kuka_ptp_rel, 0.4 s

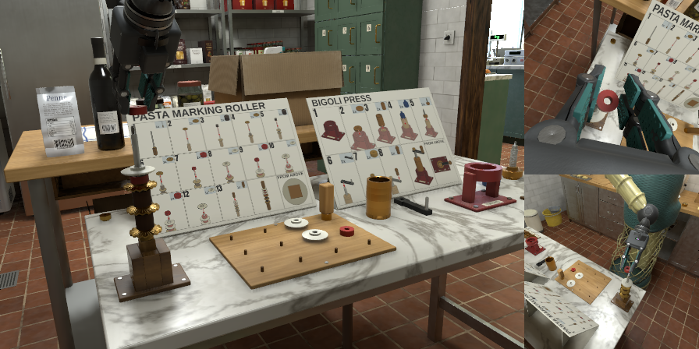R joints 122 -14 69 92 72 56 94, 659 445 321, 64 30 -71, 43 -90 1, 29. Torso joints 642. Camera -57 331 373, 96 -11 -27, -13 -99 -4

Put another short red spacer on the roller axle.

PTP_REL {A1 -0.24, A2 -1.09, A3 0.05, A4 -0.54, A5 -0.16, A6 0.30, A7 0.58}
GRIP(18.9)
